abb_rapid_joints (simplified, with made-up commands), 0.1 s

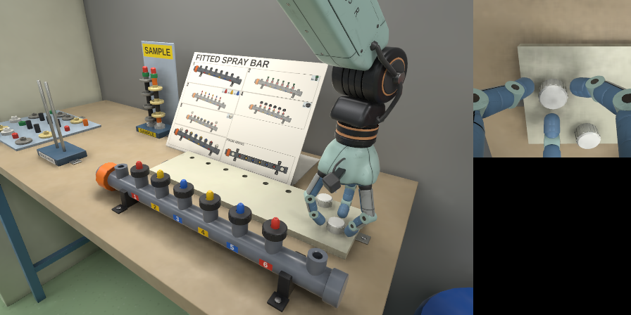R joints 19 47 76 3 51 -81, 558 -198 37, -1 0 -100, 50 87 0, 41, tips 0 -29 147, 25 15 147, -25 14 147. Torso joints 287. Base. Camera 118 -289 353, 73 52 -43, 58 -81 1
MoveAbsJ [18.9,47.5,75.7,3.1,50.8,-81.0], v10, fine, tool0;
g_MoveTo 41.3;
Set_thumb [0.0,-28.9,146.8];
Set_index [24.8,14.5,146.6];
Set_middle [-24.7,14.0,146.8];
Set_torso [287.0];
Set_base [0.0,0.0,0.0];

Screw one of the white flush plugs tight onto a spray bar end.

MoveAbsJ [18.9,48.0,75.7,3.1,50.1,-81.0], v60, fine, tool0;
g_MoveTo 41.8;
Set_thumb [0.0,-29.1,146.9];
Set_index [25.1,14.8,146.7];
Set_middle [-24.6,14.7,147.1];
